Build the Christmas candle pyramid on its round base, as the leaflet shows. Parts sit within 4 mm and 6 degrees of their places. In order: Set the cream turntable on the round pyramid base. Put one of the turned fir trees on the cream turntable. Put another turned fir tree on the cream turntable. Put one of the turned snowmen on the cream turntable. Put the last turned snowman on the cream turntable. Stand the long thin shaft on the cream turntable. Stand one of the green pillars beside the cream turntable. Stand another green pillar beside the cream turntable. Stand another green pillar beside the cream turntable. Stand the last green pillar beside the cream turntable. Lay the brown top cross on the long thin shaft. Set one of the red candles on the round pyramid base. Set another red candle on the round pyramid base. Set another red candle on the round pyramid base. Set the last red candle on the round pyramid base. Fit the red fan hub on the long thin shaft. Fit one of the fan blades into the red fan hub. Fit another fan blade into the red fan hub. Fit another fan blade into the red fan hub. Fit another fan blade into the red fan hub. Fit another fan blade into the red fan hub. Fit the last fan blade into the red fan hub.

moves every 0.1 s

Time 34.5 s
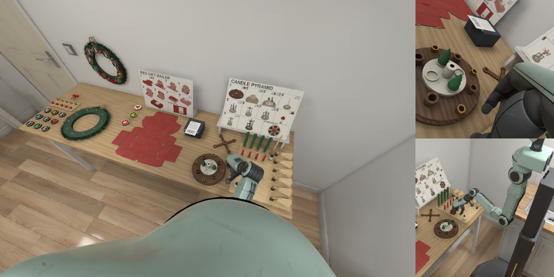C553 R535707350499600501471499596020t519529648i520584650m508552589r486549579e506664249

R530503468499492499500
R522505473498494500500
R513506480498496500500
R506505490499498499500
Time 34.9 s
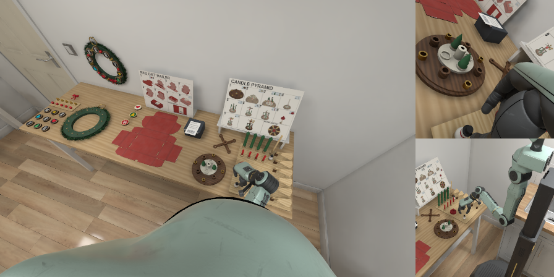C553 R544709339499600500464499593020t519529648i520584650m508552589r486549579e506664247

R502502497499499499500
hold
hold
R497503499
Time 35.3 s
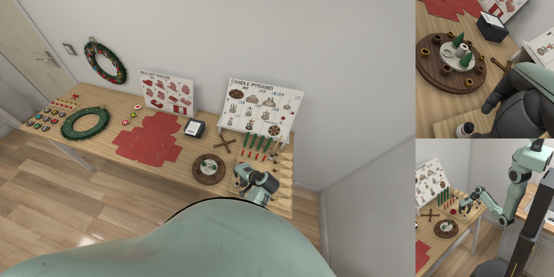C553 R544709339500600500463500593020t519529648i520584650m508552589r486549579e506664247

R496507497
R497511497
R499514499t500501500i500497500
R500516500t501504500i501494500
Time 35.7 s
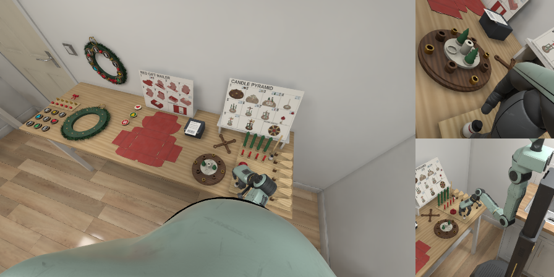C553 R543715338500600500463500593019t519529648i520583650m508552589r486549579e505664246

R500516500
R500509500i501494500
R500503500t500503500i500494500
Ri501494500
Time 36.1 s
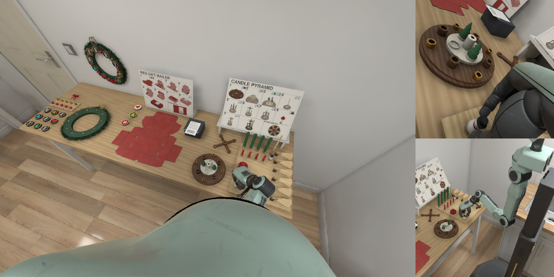C553 R543718338500600500463500593011t520534648i521575650m508552590r486549579e505664246

Rt500503500i501494500
Rt500503500i501494500
Rt500503500i500495500
Rt500504500
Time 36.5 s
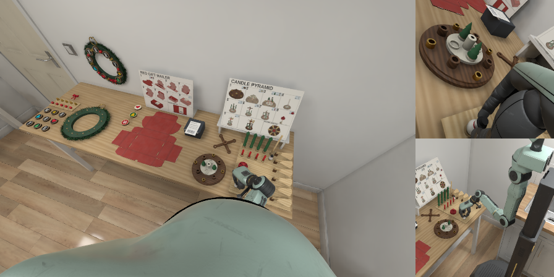C553 R543718338500600500463500593006t520536649i521570651m508552590r486549579e505664245

Rt500502500i500496499
Rt500506498i501493497m500500497r500500498
R500499500t501509497i502489496m500499496r500500496
R500493500
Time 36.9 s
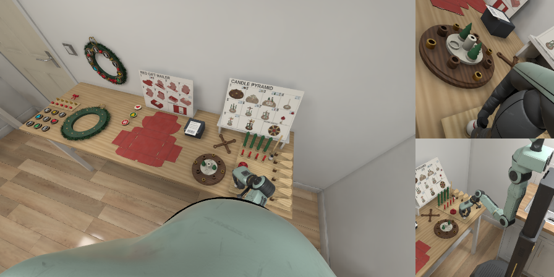C553 R543718338500600500463500593005t520537648i522568650m508552587r486549576e505664245

R500488500t501510497m500500496r500500497
R500491500t501510498m500500496r500500497
Rm500500496r500501497
Rm500500496r500501497
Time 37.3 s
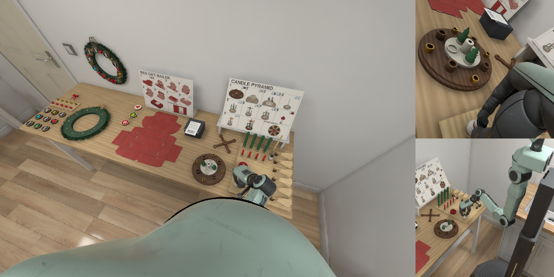C553 R543714338500600500463500593004t520537648i522569650m508552582r486549573e505664246

R500500500m500500496r500501497
R499499502
R494495511500498500500m500501497r500501497
R488490522501496500500
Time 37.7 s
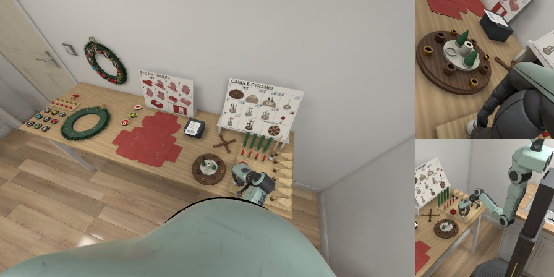C553 R541713342500600500461500592005t520537648i522569650m508553578r486550569e506664247

R480485532501495500500
R474482539501494501500m500501498r500501498
R469481540501493501500
R466483538501493501500
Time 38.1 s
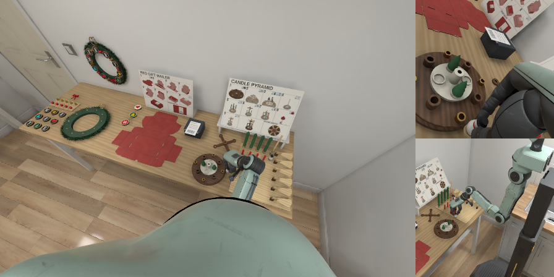C553 R529706358500600500453500588005t520537648i522569650m508554576r486552567e510663256

R462486536501493501500
R460489534501492501500
R460498530501493501500
R463508524501494501500
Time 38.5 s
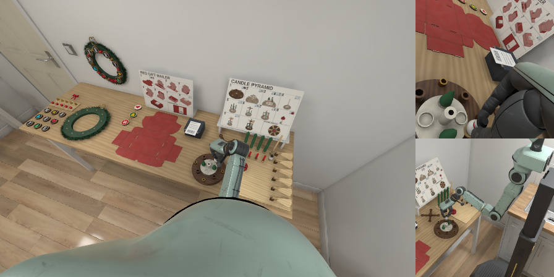C553 R512703372500600501443499582005t520537648i522569650m508554576r486552567e511661267

R475517514501496501500
R488520506502497501500
R496514501
hold
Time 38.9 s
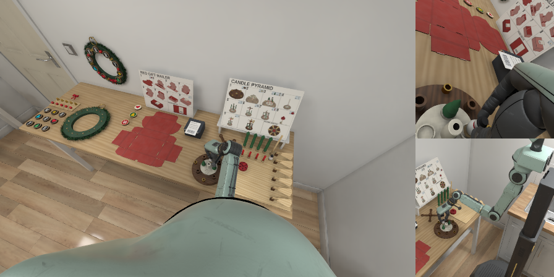C553 R507709375499600502440498580005t520537648i522569650m508554576r486552567e510661269

hold
hold
R500500501
R500501501
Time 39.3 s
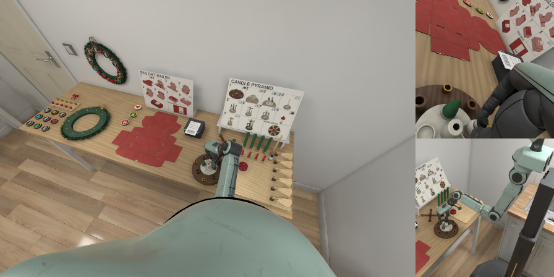C553 R507709375499600502440497580005t520537648i522569650m508554576r486552567e511661269

R500502501499500499500
R500503500
R500503500500500500500
R500503499
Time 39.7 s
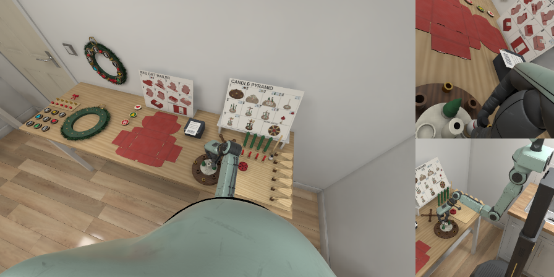C553 R507711375499600502440498580005t520537648i522569650m508554576r486552567e510661269

R500503500
R500503500
R500503500
hold
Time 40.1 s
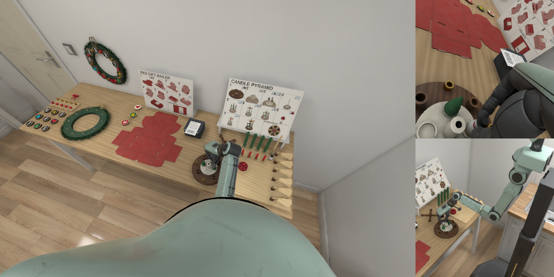C553 R507712375499600502440498580005t520537648i522569650m508554576r486552567e510661269

hold
hold
R500499500t501505499i501495499
Rt499500500i500499500
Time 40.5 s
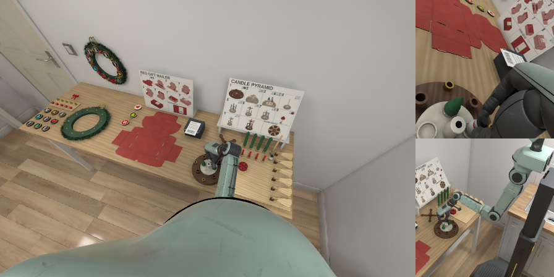C553 R507712375499600502440498580006t520537648i522569650m508554576r486552567e510661269

R500499500t500499500i500501500
Rt500499500
Rt500499500i500501500
Ri500501500
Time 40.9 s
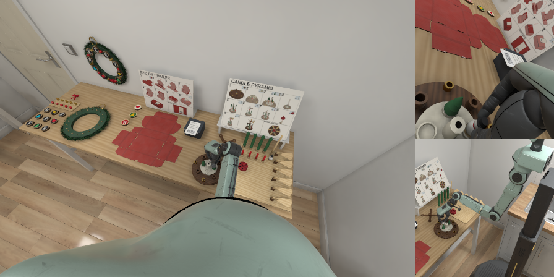C553 R507712375499600502440498580008t519535649i522570650m508554576r486552567e510661269

Rt500495500i499505500m500500501r500500501
Rt500493500i498510500m500500502r500498506
Rt500495500m500499508r501497508
R500499500t500498500m500499506r501497508
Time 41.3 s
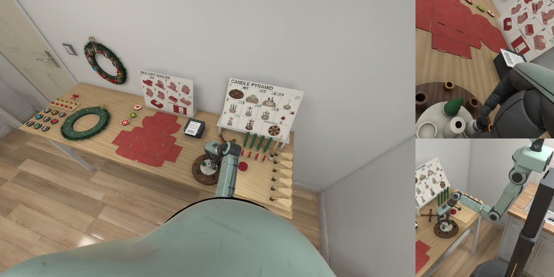C553 R507712375499600502440498580018t519529649i520580650m508553581r487549574e510661269

R500493500t500501500m500499509r500499506
R500485500t500502500m500500506r500500505
R500480500m500500506
R502480499500501500500
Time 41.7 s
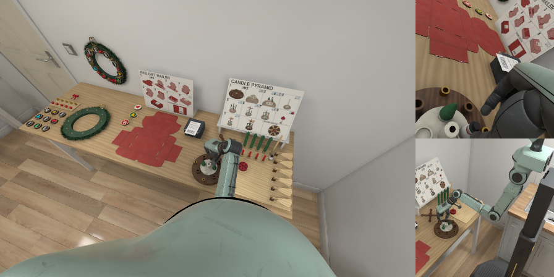C553 R507705375499600502441498580017t519531649i520581651m508552588r487548579e510661270

R510487493499505501500
R520495485499509501500t500499500i500501500
R530498477499514501500t500497500i500503499
R537498472499518502500
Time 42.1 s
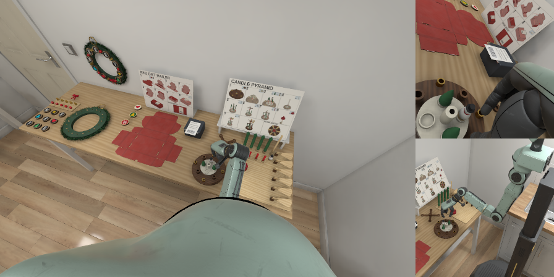C553 R517702367498600501455498589019t519529649i520582650m508552589r487549580e510662263

R539499470499519502500
R539499470498518501500
R540499472498518501500
R541499473499519502500
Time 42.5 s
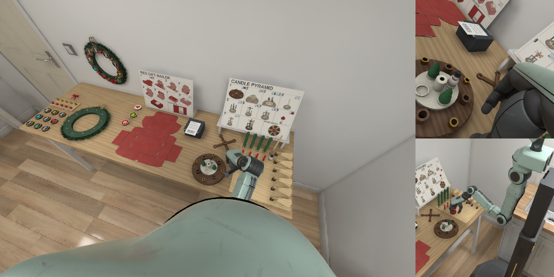C553 R534701355494600501482498598021t519528649i520584650m508552589r487549580e508663252

R543499476499519502500
R545499480499519501500
R548498488499519501500
R549499496499519501500
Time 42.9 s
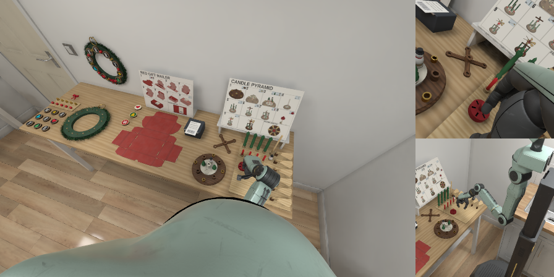C553 R554701347491600502511499599021t519528649i520584650m508552589r487549580e508664250

R549499506499519501500
R547498514500518501500
R544498522500518501500
R542498527500519501500
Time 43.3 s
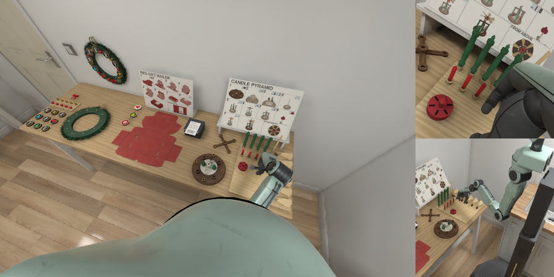C553 R574700354489599505538500592021t519528649i520584650m508552589r487549580e516663258

R539498532501519501500
R536499535501519501500
R534500536501519501500
R534502537501519501500
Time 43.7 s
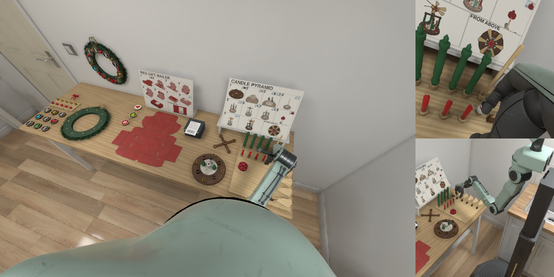C553 R590700368487599509563501578021t519528649i520584650m508552589r487549580e526659270

R534507536501519500500
R532513534502518500500
R523519526502513500500
R514521516501508499500
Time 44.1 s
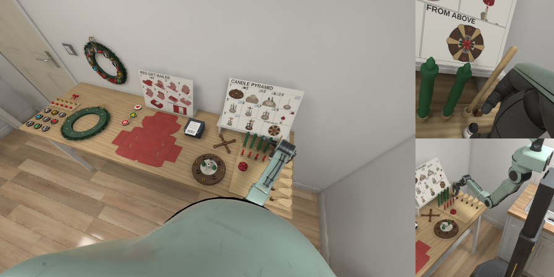C553 R602707380488598513579502562021t519528649i520584650m508553589r487549580e534652283

R506514508501504499500
hold
hold
hold
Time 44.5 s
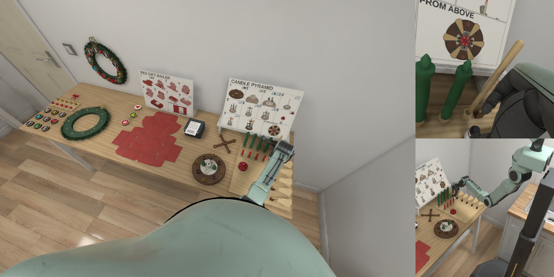C553 R603709382489598514580501560021t519528649i520584650m508553589r487549580e535651285

hold
hold
R500510499
R500519498500501499500t500503500
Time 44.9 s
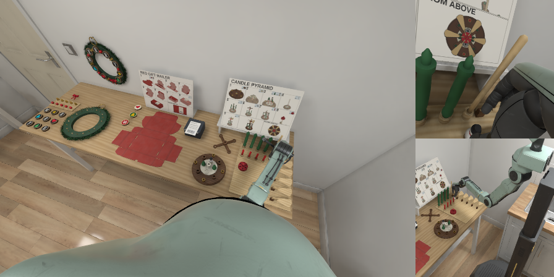C553 R603712382489598514580501560021t519528649i520584650m508553589r487549580e535651284

R500520499t500506500i500497501
R500517500
R500510500t500505500i500496500
Rt500504500i500494500
